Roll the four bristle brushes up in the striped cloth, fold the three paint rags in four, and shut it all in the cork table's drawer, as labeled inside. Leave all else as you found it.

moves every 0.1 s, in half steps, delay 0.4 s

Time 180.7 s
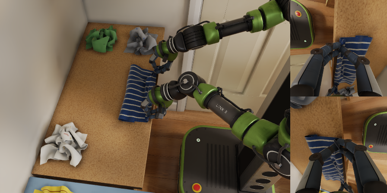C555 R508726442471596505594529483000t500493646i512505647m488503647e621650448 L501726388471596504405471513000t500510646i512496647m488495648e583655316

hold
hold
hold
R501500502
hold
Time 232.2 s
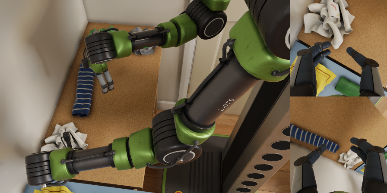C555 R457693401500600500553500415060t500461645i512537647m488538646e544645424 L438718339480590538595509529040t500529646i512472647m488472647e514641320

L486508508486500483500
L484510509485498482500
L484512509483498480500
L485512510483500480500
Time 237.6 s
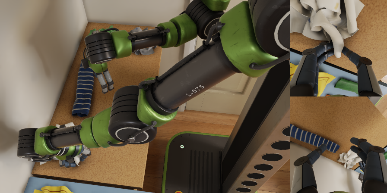C555 R457693401500600500553500415060t500461645i512537647m488538646e544645424 L435729344501600510596496528013t500513646i512483647m488483647e492629328

L499496498t500494500i500505500m500506500
L499496498i500505500m500506500
Li500506499m500507499
L500498500i500507499m500508499
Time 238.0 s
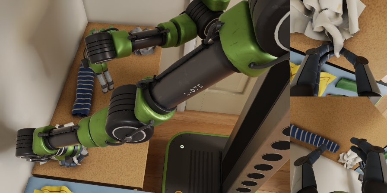C555 R457693401500600500553500415060t500461645i512537647m488538646e544645424 L435729343501600510596496528000t500506646i512489647m488490647e490628328

Li500507499m500508498
Lt500496498i500508499m500504498
Lt500492496i500506497m500508497
Lt500483491i500512494m500514493
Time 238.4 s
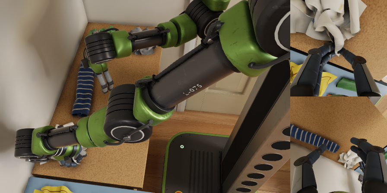C555 R457693401500600500553500415060t500461645i512537647m488538646e544645424 L434729343501600510596496528000t500505647i512491648m488492648e490627328

Lt500476486i500517490m500520490
Lt500475485i500519490m500521489
hold
hold
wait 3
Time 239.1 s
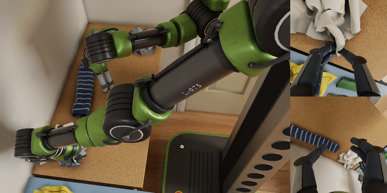C555 R457693401500600500553500415060t500461645i512537647m488538646e544645424 L434729343501600510596496528000t500505647i512493647m488494648e489627328

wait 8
R503500500498500504500 L504490502499502506500
R506502501495498506500 L507480503499504513500
R510504500491496511500 L510466503499506523500
R513504501489496515500 L512456504501506529500
R514508500486494518500 L515448504500508534500
R514508500485494520500 L515446504500508534500
R514510500485494520500 L513446505499508537500
R514508500485496520500 L512446506499508537500
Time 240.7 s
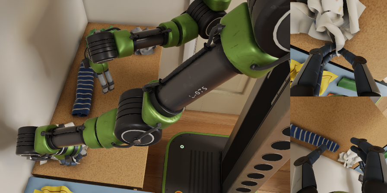C555 R457693401498600498553499416060t500461645i512537647m488538646e546645425 L434726343496599509597502526000t500505647i512493647m488494648e497633327

R513508501484496519500 L513440505499508537500
R513508501486494518500 L515434504501510536500
R513508501486494518500 L516428506501510536500
R514508500487494519500 L518428505500510534500
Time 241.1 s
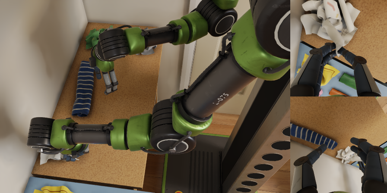C555 R459695400488599490556499417060t500461645i512537647m488538646e554647429 L436718344477597510595520522000t500505647i512493647m488494648e515641326

R514508500485496520500 L520428503501512533500
R514510500485494520500 L520428503503514532500
R514510500485494520500 L521424505505516531500
R514510500485494520500 L522418504504516529500
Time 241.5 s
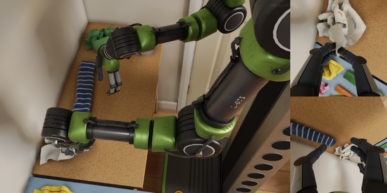C555 R461696400478596481559498419060t500461645i512537647m488538646e562647433 L437708345459590512590539517000t500505647i512494647m488494648e530645325

R513508498484494519500 L522414504504516529500
R512508499484496519500 L522412504504516527500
R512508499484496519500 L522412504504516527500
R514510500485496520500 L522410504504516527500
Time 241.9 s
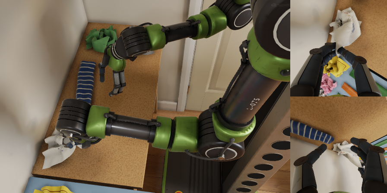C555 R462698400469591473562498421060t500461645i512537647m488538646e570647436 L440696345444581516583555512000t500505647i512494647m488494648e542647324

R514510500485494520500 L524412503505516528500
R514510500487494519500 L522410504505516528500
R513510501487494519500 L523412505505516528500
R513510501487494519500 L522412504502516528500
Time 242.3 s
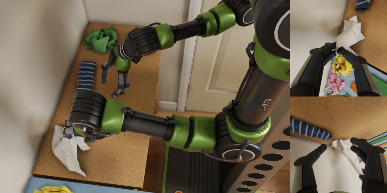C555 R464699399459583463564497423060t500461645i512537647m488538646e579645440 L443680346433570524573568505000t500505647i512494647m488494648e552647323

R514510500485494520500 L522412504502516528500
R513508498484494519500 L522414504504514527500
R512508499487496516500 L520424503505512524500
R509506499489496513500 L517440503504510519500
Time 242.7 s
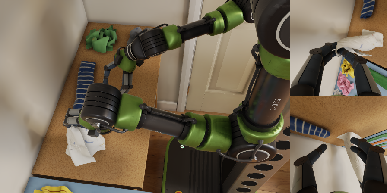C555 R466701399453577456567499425060t500461645i512537647m488538646e583644441 L446667347426560531564577502000t500505647i512494647m488494648e558646323

R506504498 L510462500
hold
hold
R503500500
